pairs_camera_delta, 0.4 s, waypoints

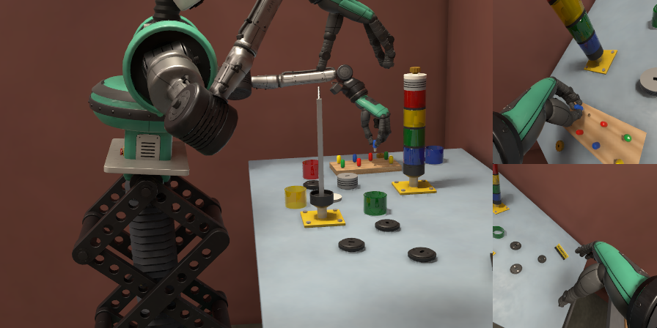R 195 -185 1199, 5 96 27, 99 -9 11, 96, tips 15 -12 123, 21 106 124, 4 106 125, -13 107 122, -28 104 102. L 387 -70 1971, 6 96 27, -84 -10 54, 4, tips 15 -35 124, 24 -56 126, 6 -54 125, -10 -40 61, -21 -40 55. Base. Camera 580, -6 -96 -27

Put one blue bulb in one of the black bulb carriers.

R: position x=+0 y=+0 z=+1 thumb thumb_x=+0 thumb_y=+0 thumb_z=+0 index index_x=+0 index_y=+0 index_z=+0 ring ring_x=+0 ring_y=+0 ring_z=+0 | L: position x=-13 y=-66 z=-82 rotation rx=-0.2 ry=-0.3 rz=+0.5 grip=-4 thumb thumb_x=+1 thumb_y=-8 thumb_z=-2 index index_x=-2 index_y=+5 index_z=-2 middle middle_x=+0 middle_y=+3 middle_z=-1 ring ring_x=+0 ring_y=-1 ring_z=-4 little little_x=+0 little_y=+0 little_z=-3 | base forward=+0 left=+0 turn_left=+0.0
